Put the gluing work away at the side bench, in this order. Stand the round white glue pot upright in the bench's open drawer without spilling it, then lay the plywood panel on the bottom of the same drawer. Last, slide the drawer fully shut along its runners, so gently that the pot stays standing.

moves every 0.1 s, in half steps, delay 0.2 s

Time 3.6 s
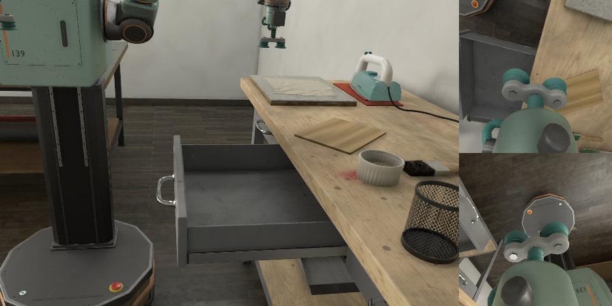C524 R392529439499600500401499486040e329460474 L533542525501600500599499514040e469462498

hold
L501502499
L507508493497504497500
L517518481495510493500
L529530467494516486500
L541542454490524481500e515514492
L551552441489530477500e521514495
L557558428486536471500e524520492
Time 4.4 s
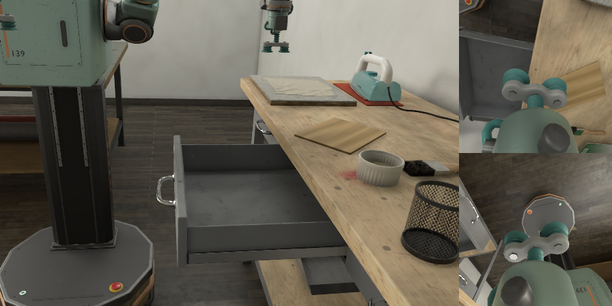C524 R392529439499600500401499486040e329460474 L536545521505600497600495508040e471464497

L559564416483540466500e528526487
L559568405482542460500e529532486
L555568397482544454500e532534486
L549564391480546450500e532536486
L542556390480544444500e533538487
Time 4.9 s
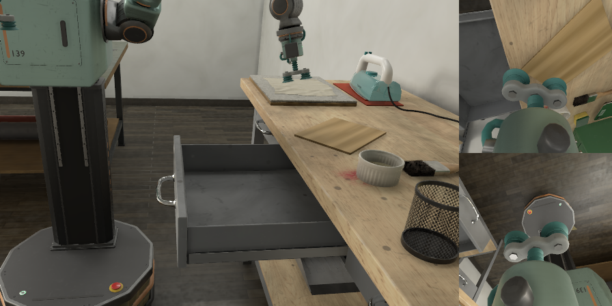C524 R392529439499600500401499486040e329460474 L551561502527594479593469479040e477470494

L533548392481540440500e532538488
L523538394483536439500e532538491
L512526400483532439500e532540491
L504514409484528437500e531540493
L496504421484520437500e528538496
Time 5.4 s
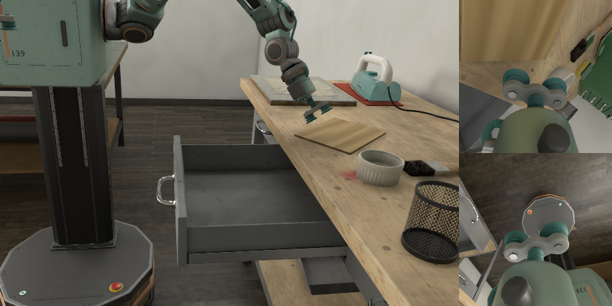C524 R392529439499600500401499486040e329460474 L561575474554568451554427458040e486479491

L491498433486514441500e527538497
L487490445487510445500e524534497
L484486458487504451500e521530497
L483486468489500458500e517526499
L483486477493500466500e513522498
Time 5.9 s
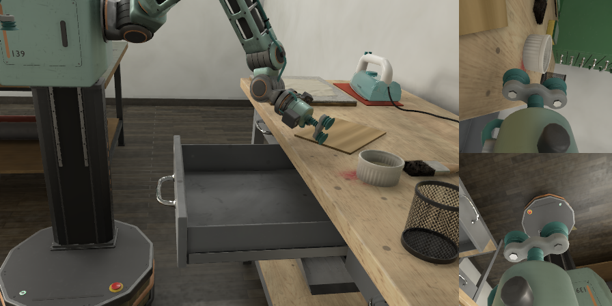C524 R392529439499600500401499486040e329460474 L560576454569528434502407464040e493489490

L486488485493498475500
L491490492493498483500
L496494496497500492500
L497498497500500497500
L499500499
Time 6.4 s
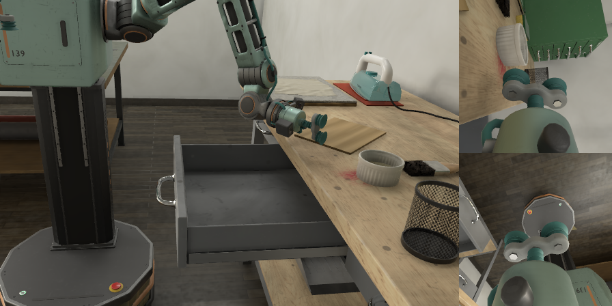C524 R392529439499600500401499486040e329460474 L556573449575503433477407470040e496494490

hold
hold
L510506495500500500460
L522512488
L537520480
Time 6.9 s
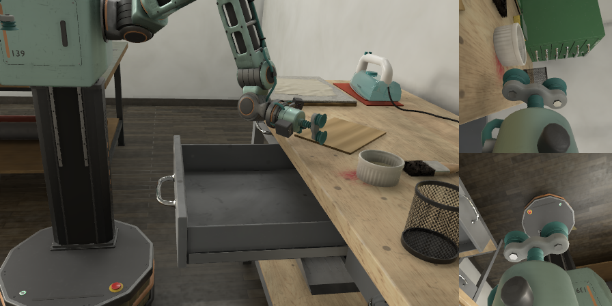C524 R392529439499600500401499486040e329460474 L556573448575502433476408470040e496494490

L545526474
L548526471
L545520471
L536510475
L527502479
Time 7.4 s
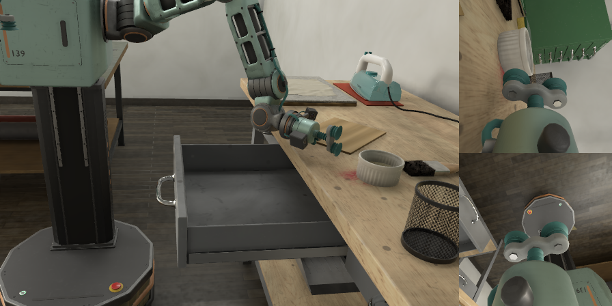C524 R392529439499600500401499486040e329460474 L565578443575502434476408471000e502501492

L522500482e510514507
L519500482e510514507
L518500483e507512504
L516500485e504510501
Le501504501
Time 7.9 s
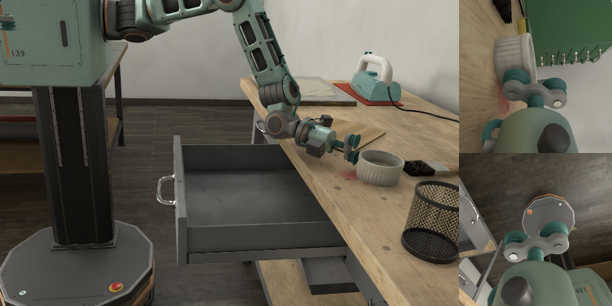C524 R392529439499600500401499486040e329460474 L573579437575502434476408471000e505506494

L501498496500502500500
L500492497
L500488500
L500488500
hold
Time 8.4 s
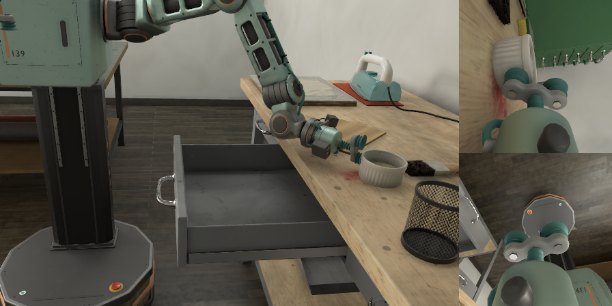C524 R392529439499600500401499486040e329460474 L575579435575504434477408468000e506506494

hold
hold
L496486499
L489474501494504497500
L467470500493508496500
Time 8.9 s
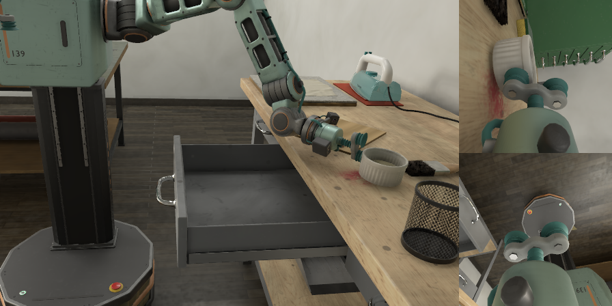C524 R392529439499600500401499486040e329460474 L575578435575505434477408468000e505505495

L445480502493512493500e472480475
L425490500494516495500e459488455
L414498500493520496500e441496434
L406500499493520496500
L406502499493520496500
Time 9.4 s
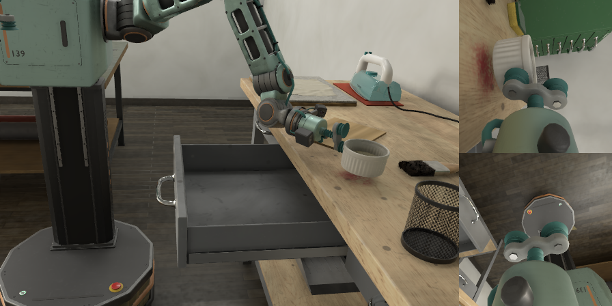C524 R392529439499600500401499486040e329460474 L563573435569503427474408471000e500499491

L408500498493520496500
L406502499494522495500
L409506499494520495500
L413516497493520496500
L432538498491516498500e427594456
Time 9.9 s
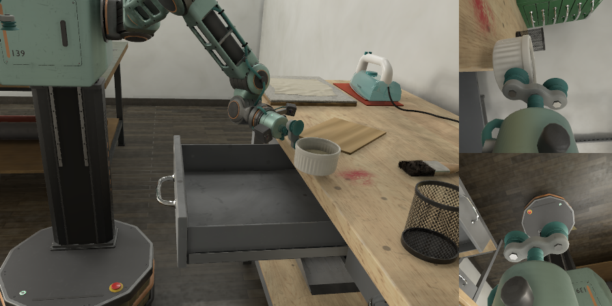C524 R392529439499600500401499486040e329460474 L539574436555502416468408477000e475505467

L455560497493512499500e474578482
L480572498e515560498
L494574497e534552507
L500572497e543550509
L499572499e540552512
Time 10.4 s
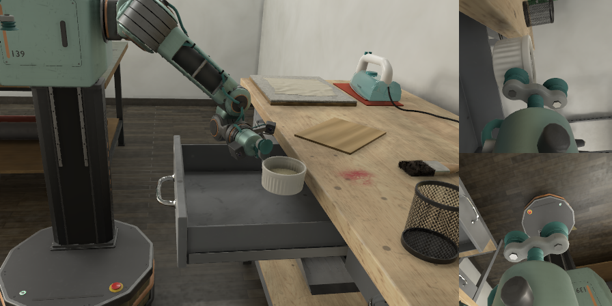C524 R392529439499600500401499486040e329460474 L526587435547500412466408482000e460524457

L500572500e539552516
L501572499e538554518
L501570499e535554518
L501562499e529552518
L499546499e519544515
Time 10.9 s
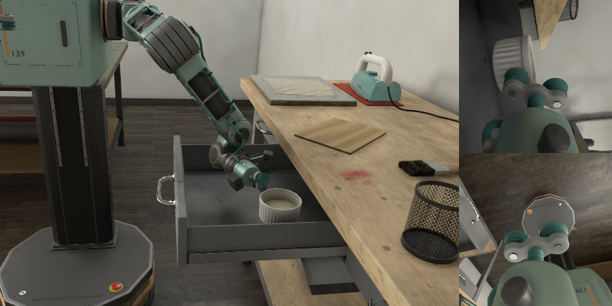C524 R392529439499600500401499486040e329460474 L526607435547500412466408482000e472535461

L500530500e512532511
L499516499496502499500e504522504
Le499514501
hold
hold
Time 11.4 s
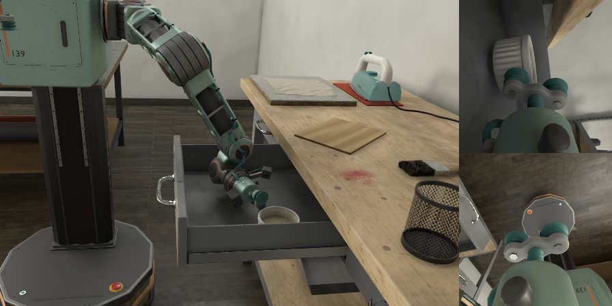C524 R392529439499600500401499486040e329460474 L526616434547500412466408481000e477543465

L500498500493502499500
hold
L500502500
L500504500494502497500
L499506501
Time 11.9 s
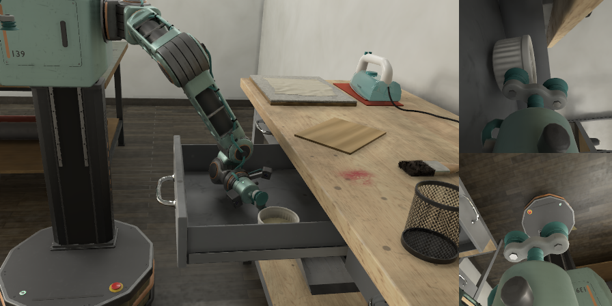C524 R392529439499600500401499486040e329460474 L526616434547500412466408482000e477543465

L500506500493502499500
L499506499
L499506499
L500506500
L500506500
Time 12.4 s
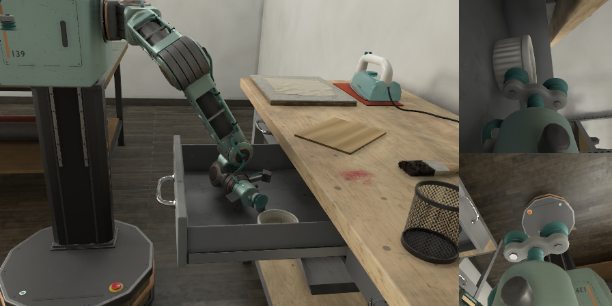C524 R392529439499600500401499486040e329460474 L526618434547499412466408483000e477545465

L500498500
hold
hold
hold
hold
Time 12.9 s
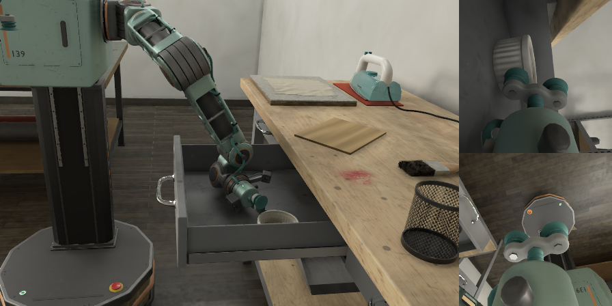C524 R392529439499600500401499486040e329460474 L526618434547499412466408483000e478545465

hold
L500500500500500500530
hold
hold
L500500500
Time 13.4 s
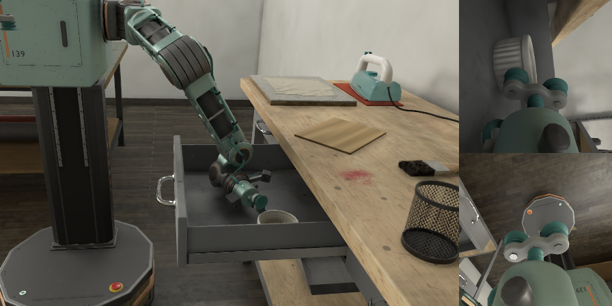C524 R392529439499600500401499486040e329460474 L526618434547501412466408481000e478545465

hold
hold
L499494504
L495482514501498501500
L494466519506496508500
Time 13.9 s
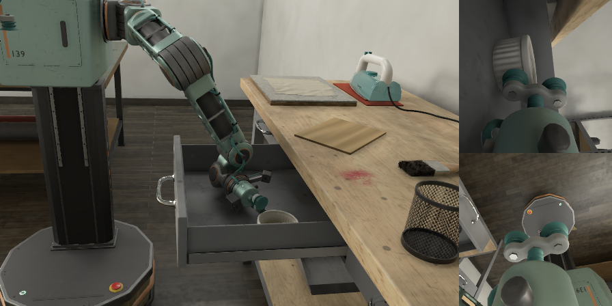C524 R392529439499600500401499486040e329460474 L526618435547499412466408483040e478545465

L496448513514492515500
L499436504518490522500
L499428501521488524500
L499426501523488526500
L499426501523488529500e582318600
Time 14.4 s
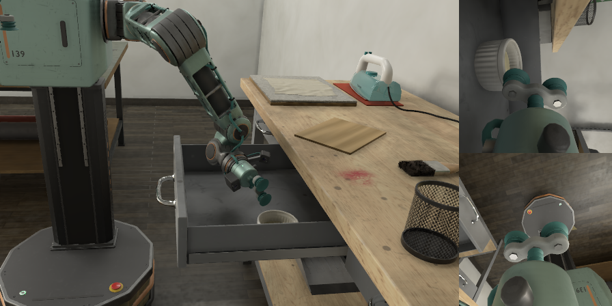C524 R392529439499600500401499486040e329460474 L525607437551514415478407471040e475531463

L499428501523488529500e582328630
L499430501524490530500e546354622
L505434507526490528500e502380591
L514440515524488527500e481406566
L524450527524486527500e476426554
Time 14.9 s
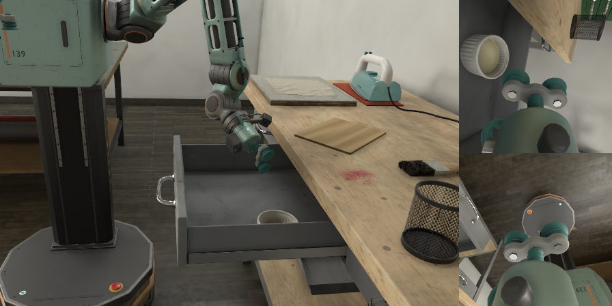C524 R392529439499600500401499486040e329460474 L526588438552543427505413452040e489490486

L536462538524486527500e481442551
L547474550524486527500e493458547
L556486561524486527500e505474545
L562494566526486528500e515484543
L565498569526488528500
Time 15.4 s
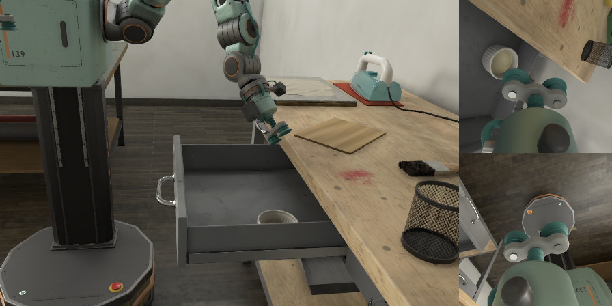C524 R392529439499600500401499486040e329460474 L534577447547569445531429437040e486471501

L565498572524488527500
L565498574524488527500
L565498572524488527500
L565498572524486527500
L565498572525486526500
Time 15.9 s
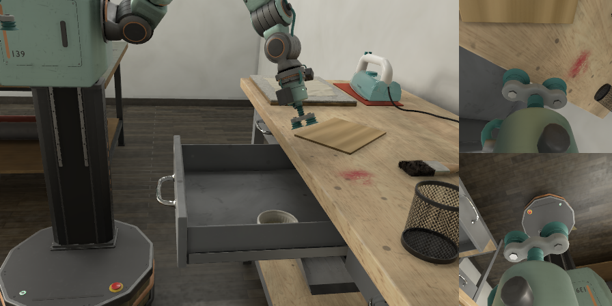C524 R392529439499600500401499486040e329460474 L551577466532589466553454429040e491470511

L566500573525488526500
L565500572524488527500
L563498567523488526500
L557498562520488523500
L542498549517490518500
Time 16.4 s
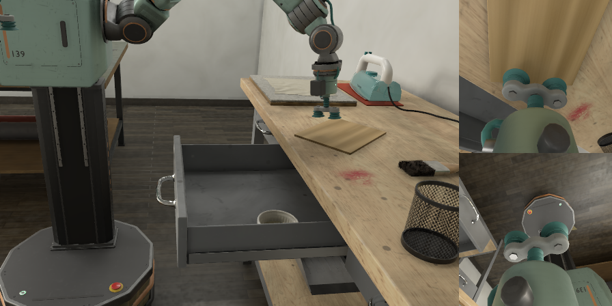C524 R392529439499600500401499486040e329460474 L569576485512599489569484429040e500478515

L527500533511494512500
L512498514506498505500
L502498504
hold
hold
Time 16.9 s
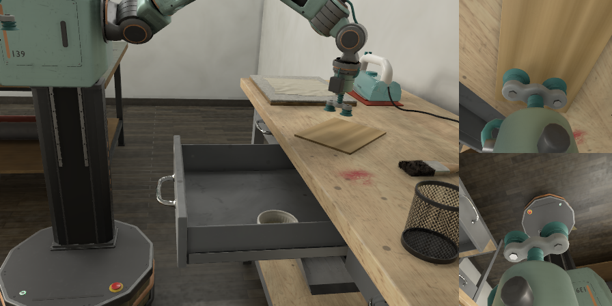C524 R392529439499600500401499486040e329460474 L577576494500600500574500433040e508487516

L507514498500500500460
L514530496
L521546497
L522552496
L515548498
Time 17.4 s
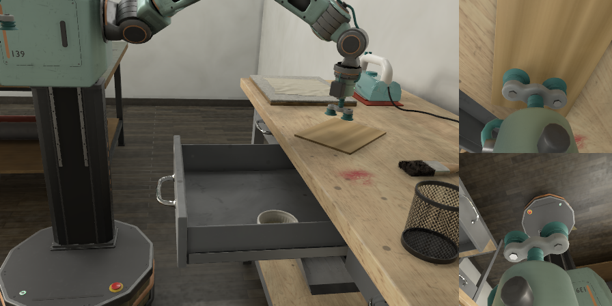C524 R392529439499600500401499486040e329460474 L579580493500600500574500432000e509490516

L507536498
L500526497
L497520500
hold
hold
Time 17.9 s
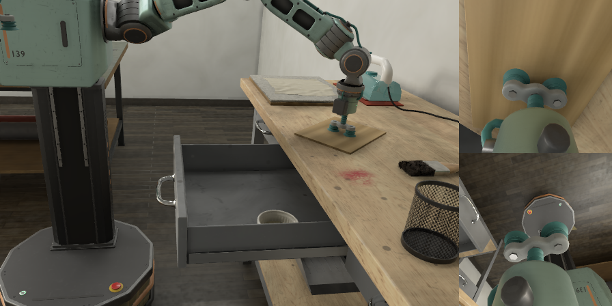C524 R392529439499600500401499486040e329460474 L581590493500600500574500433000e513499514

hold
L499492501
L492476500500498500500
L471456496500492500500
L450446493500486500500
